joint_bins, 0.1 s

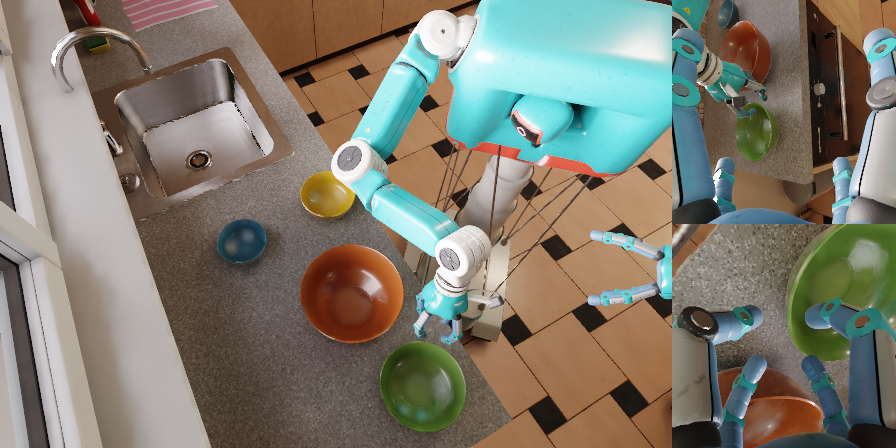R joints 60 29 -45 88 -132 96 -85, 561 -139 113, 33 1 -94, 72 -65 25, 45, tips 0 -29 123, 29 0 123, 0 29 123, -29 0 123. L joints 56 45 -27 101 -69 79 -139, 436 95 283, -13 -82 -56, -96 24 -13, 126, tips 0 73 123, 73 0 123, 0 -73 123, -73 0 123. Torso joints 511. Camera 844 -239 954, -47 -16 -87, -29 96 -2

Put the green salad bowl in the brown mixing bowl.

127 126 126 121 126 122 127 75 128 128 128 128 128 128 128 128 128 128 128 128 128 128 128 128 128 128 128 255 128 128 128 128 128 128 128 128 128 128 128 128 128
